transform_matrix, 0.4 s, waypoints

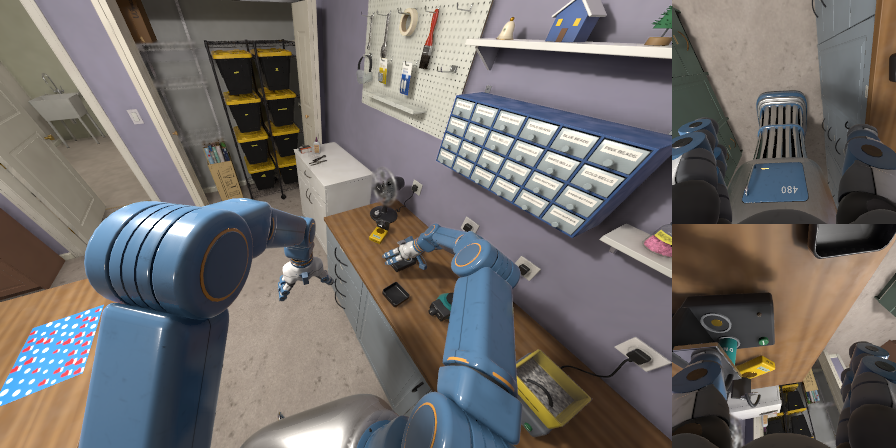R 601 -466 121, 43 24 -87, -17 97 19, 115, tips 0 -72 116, 15 70 117, -15 70 117. L 446 -39 295, 0 0 -100, 0 -100 0, 115, tips 0 72 116, 15 -71 117, -15 -71 117. Camera 61 -23 862, 72 -20 -66, -27 -96 0
right matrix: -0.884 -0.174 0.434 0.601 -0.070 0.967 0.245 -0.466 -0.462 0.186 -0.867 0.121; gripper: 0.115; thumb: 0.000 -0.072 0.116; index: 0.015 0.070 0.117; middle: -0.015 0.070 0.117
left matrix: 1.000 0.000 0.000 0.446 0.000 -1.000 0.000 -0.039 0.000 0.000 -1.000 0.295; gripper: 0.115; thumb: 0.000 0.072 0.116; index: 0.015 -0.071 0.117; middle: -0.015 -0.071 0.117

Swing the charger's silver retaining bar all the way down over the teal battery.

right matrix: -0.885 -0.174 0.433 0.600 -0.068 0.966 0.249 -0.465 -0.462 0.191 -0.866 0.151
left matrix: 1.000 0.000 0.000 0.446 0.000 -1.000 0.000 -0.039 0.000 0.000 -1.000 0.294
